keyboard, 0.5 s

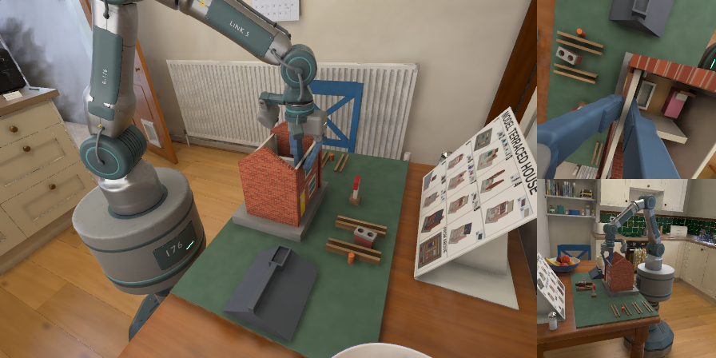R 48 398 613, -1 100 -1, -90 0 44, 7. Base. Camera 1341, -5 57 82, 100 9 0

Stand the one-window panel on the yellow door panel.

> f1 w1 z15
